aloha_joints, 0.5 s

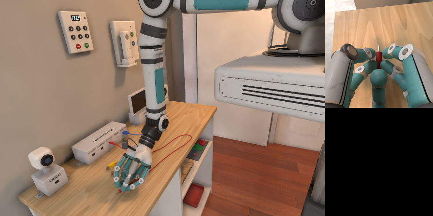R joints -23 74 104 -75 -52 146, 407 356 36, -9 78 -61, 64 -42 -64, 20, tips 0 -22 147, 22 -7 146, 8 6 143, 13 -17 94, -9 -6 143. Torso joints 868. Base. Camera -38 570 512, 67 -63 -39, -71 -70 -9
[-0.402, 1.292, 1.818, -1.311, -0.903, 2.552, 0.12, 0.000, -0.022, 0.147, 0.022, -0.007, 0.146, 0.008, 0.006, 0.143, 0.013, -0.017, 0.094, -0.009, -0.006, 0.143, 0.868, 0.000, 0.000, 0.000]

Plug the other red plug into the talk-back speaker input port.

[-0.368, 1.163, 2.010, -0.963, -0.761, 2.256, 0.11, 0.000, -0.022, 0.147, 0.021, -0.007, 0.146, -0.005, -0.004, 0.131, 0.013, -0.017, 0.093, 0.006, 0.004, 0.132, 0.868, 0.000, 0.000, 0.000]
